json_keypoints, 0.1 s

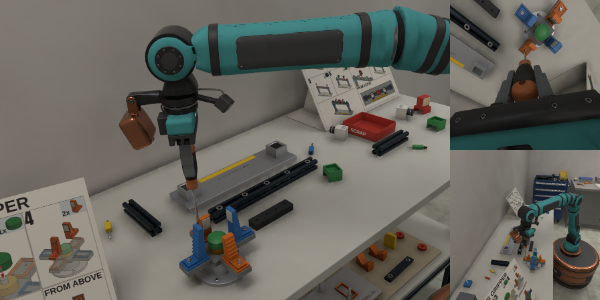R 520 626 219, 0 0 -100, -82 57 0, 31. Camera -116 944 620, 75 -47 -47, -57 -81 -9
{"arm": {"points": [520.4, 626.0, 338.6, 541.2, 611.3, 218.6, 499.0, 640.7, 218.7]}}

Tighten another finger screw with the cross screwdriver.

{"arm": {"points": [519.6, 626.0, 336.9, 525.6, 606.1, 216.9, 512.9, 646.0, 216.9]}}
